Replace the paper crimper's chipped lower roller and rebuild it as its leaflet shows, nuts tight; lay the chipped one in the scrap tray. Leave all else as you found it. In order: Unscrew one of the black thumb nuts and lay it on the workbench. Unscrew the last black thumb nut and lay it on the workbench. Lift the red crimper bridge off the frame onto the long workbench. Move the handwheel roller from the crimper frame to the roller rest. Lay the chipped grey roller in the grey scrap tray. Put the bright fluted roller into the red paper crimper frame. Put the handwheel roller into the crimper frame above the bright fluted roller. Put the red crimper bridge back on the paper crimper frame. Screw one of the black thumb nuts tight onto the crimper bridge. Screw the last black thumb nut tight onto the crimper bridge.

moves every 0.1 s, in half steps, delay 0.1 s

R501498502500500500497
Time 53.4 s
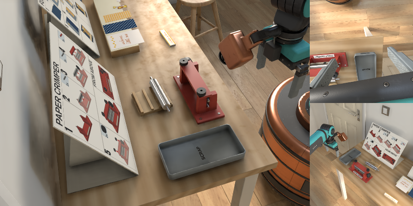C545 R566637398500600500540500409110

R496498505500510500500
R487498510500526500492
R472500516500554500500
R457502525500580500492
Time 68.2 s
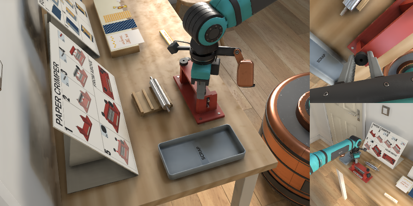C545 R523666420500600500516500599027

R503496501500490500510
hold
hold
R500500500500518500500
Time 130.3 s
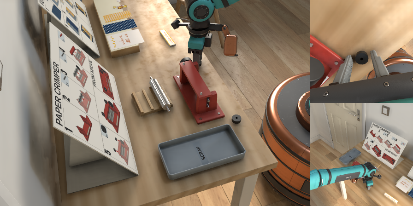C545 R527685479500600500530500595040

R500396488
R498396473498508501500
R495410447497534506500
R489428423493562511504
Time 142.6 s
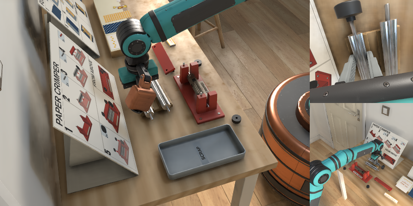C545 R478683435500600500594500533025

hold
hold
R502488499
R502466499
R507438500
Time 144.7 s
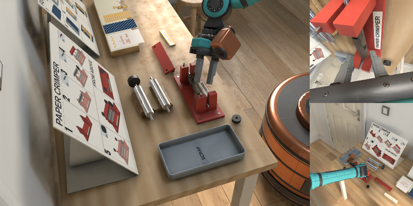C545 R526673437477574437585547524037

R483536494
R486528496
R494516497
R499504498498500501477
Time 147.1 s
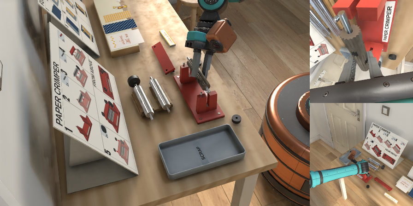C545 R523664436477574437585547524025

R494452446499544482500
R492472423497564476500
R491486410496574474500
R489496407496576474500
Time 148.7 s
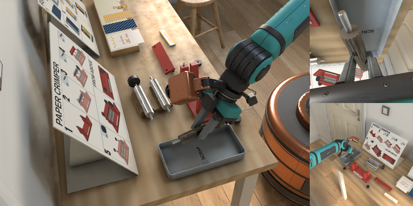C545 R517671385449584481538502407025

R501566490
R502554499
R501534502
R502518503
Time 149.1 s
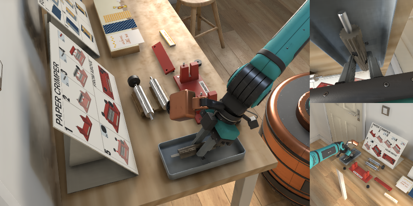C545 R516682381448584485528500404025

hold
hold
R501496502500502500500
hold
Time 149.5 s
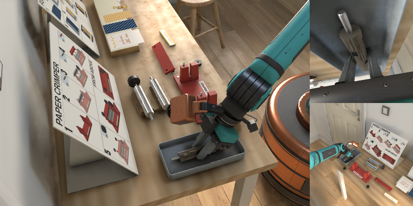C545 R516685381448584485528500404025

hold
hold
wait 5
R499496503500500500514
R499496503500500500511
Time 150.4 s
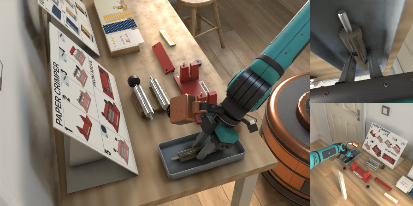C545 R516685381448584485527500404025

hold
hold
R506488503
R515470505
R520446507
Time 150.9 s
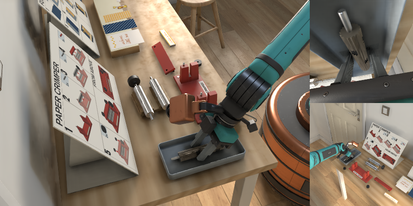C545 R516685381448584485527500404036

R520422507
R507414517503492498500
R492418535510480497500
R476436558518464492500
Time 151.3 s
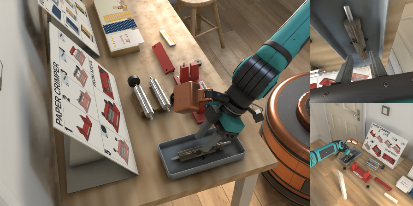C545 R519674382448584485528500404036

R464454577528448488500
R456468591535436484500
R451480603539426484500
R449486611541422483500
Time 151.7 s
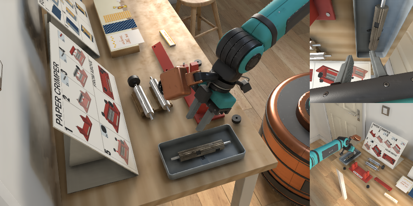C545 R514665394457589485552511415036

R446490617541422483500
R444498618538420482500
R444506618533416481500
R448514616526412478500
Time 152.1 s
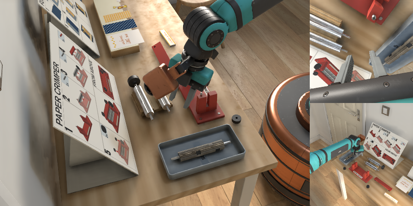C545 R505664413473596490585519451036

R447520615523412475500
R450524608521416476500
R454524596517426478500
R465520579513440483500
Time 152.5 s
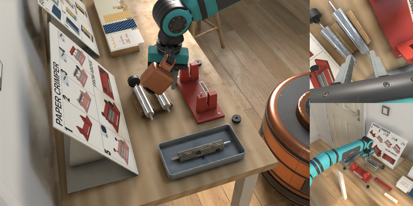C545 R496667432490599494599510502036

R475514556509458488500
R485508537508474493500
hold
R499500505503494498500
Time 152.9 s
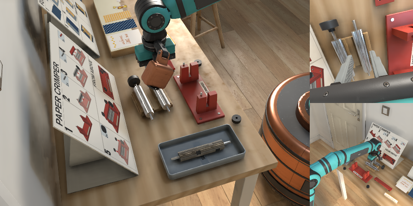C545 R491670443499600499595501531036

hold
R502498499
hold
hold
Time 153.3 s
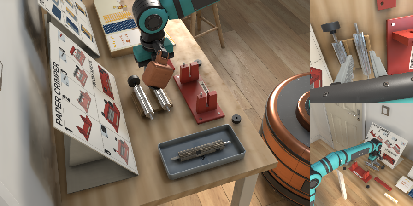C545 R490671444500600500594500534036

hold
hold
R503498498
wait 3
R504516491
R507536484
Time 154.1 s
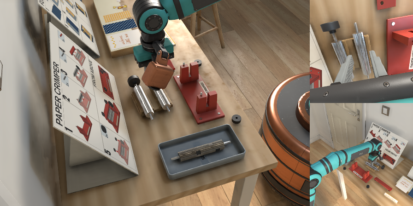C545 R490671444500600500594500534036

R508550482
R506550487
R505542493
R502538496
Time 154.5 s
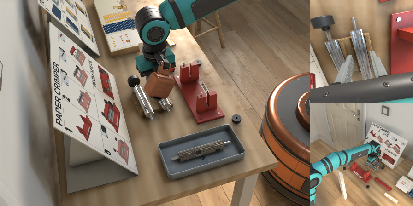C545 R491679441500600500594500534036

R502524499
hold
R503500501
hold
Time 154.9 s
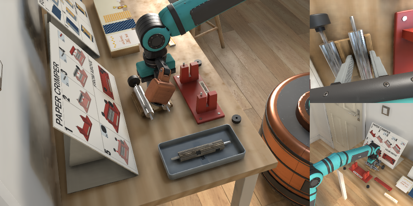C545 R491683441500600500594500534036

R503498501500502500478
hold
R502498499
hold
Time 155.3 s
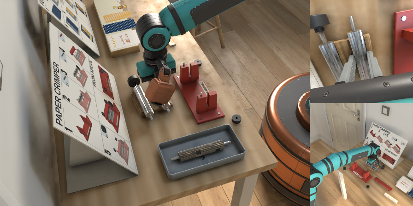C545 R491683441500600500594500533025

R502488499
R502472499
R502458499
R503452501
R503462501
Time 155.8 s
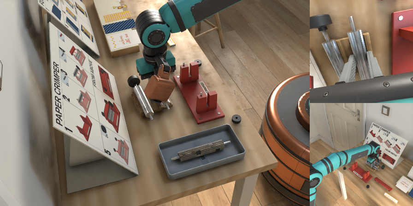C545 R491679441500600500594500533025

R503476501
hold
R502494499
hold
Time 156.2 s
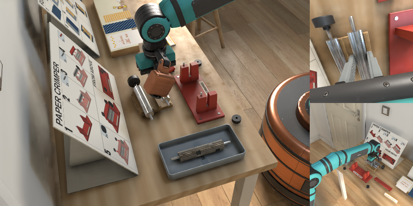C545 R491676441500600500594500533025

hold
R507476500499500503500
R514452501497500506500
R532424500495500512500
R551410500493502520500
R569422499489502537500
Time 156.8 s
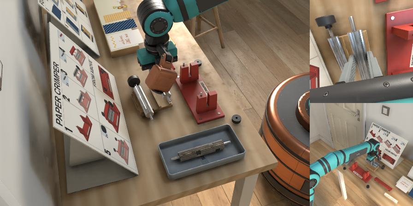C545 R493670441497600499594503533025

R581440499484504551500
R591460500481504562500
R600476501478506566500
R599492500478504562500
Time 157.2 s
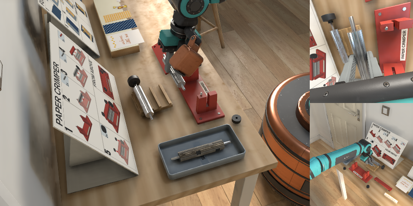C545 R505659441473596492591528530025

R586508501482504552500
R563524500487502538500
R535536500
R519536501
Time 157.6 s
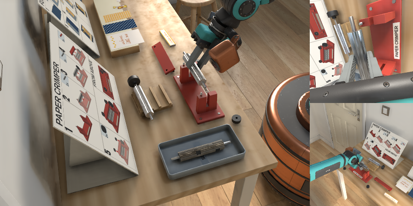C545 R520659441444581484578559523025

R507522500
hold
hold
hold
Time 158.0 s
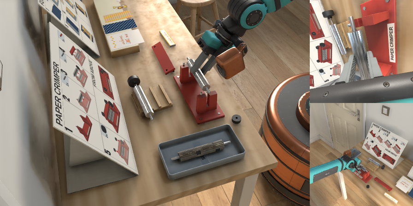C545 R522665441441579483576561522025

R503506501
R503516501
R503526501
R503532501
R503542501
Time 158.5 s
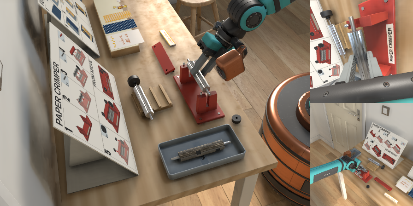C545 R522667441441579483576561522025

R501552502
R503556501
R503552501
R503534501
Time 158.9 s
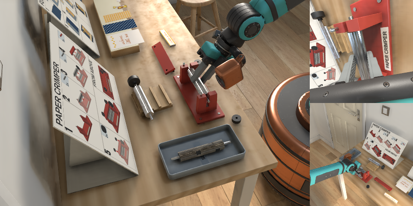C545 R522675441441579483576561522025

hold
hold
hold
R503498501500500500514
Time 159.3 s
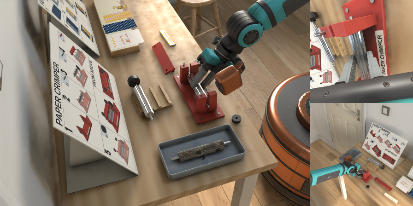C545 R522680441441579483576561522025

R503498501500500500511
hold
hold
R505488501
R516470504
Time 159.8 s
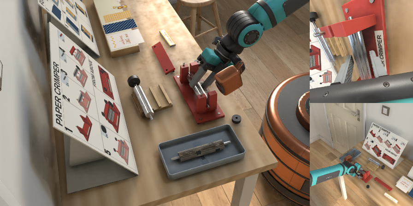C545 R522680441441579483576561522036

R523442507
R523416507
R499406503502500496500
R468412498505500488500
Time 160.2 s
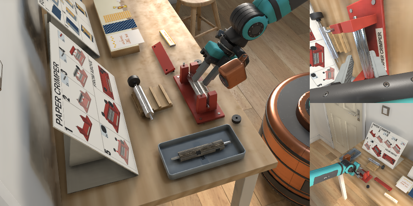C545 R525673442441579483576562522036

R431432494508500474500
R403458489511498463500
R385480489514498457500
R377500488514496457500
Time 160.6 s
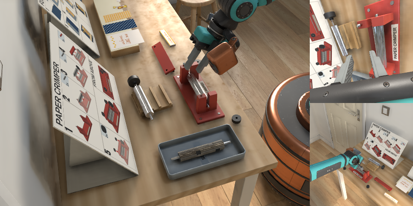C545 R516660441451586486582551524036

R377516488516496456500
R380530489515496454500
R387540490515496454500
R395546492512496458500
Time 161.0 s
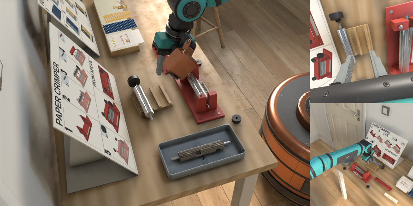C545 R495662439475597493592526530036

R414540492510496466500
R439530494507498477500
R463518496505498485500
hold
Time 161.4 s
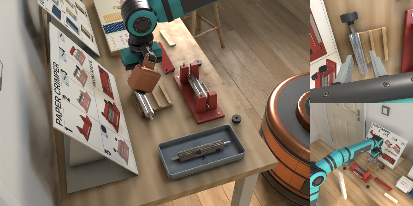C545 R479669438497600499594503533036

hold
hold
hold
hold
